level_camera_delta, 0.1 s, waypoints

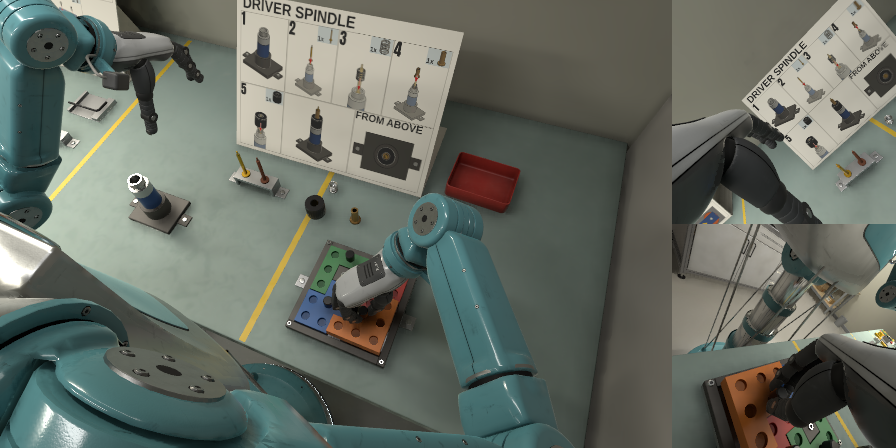R -8 647 218, -2 100 -5, -99 -3 -15, 7, tips 14 34 124, 23 56 125, 6 56 125. L -285 451 496, 0 100 0, -41 0 -91, 96, tips 15 12 123, 21 -106 124, 4 -106 125. Base. Camera 1565, -7 86 50, 100 8 0

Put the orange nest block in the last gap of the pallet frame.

R500506500500500500493t501514496i498491496m500495497 L500500500 B500500500
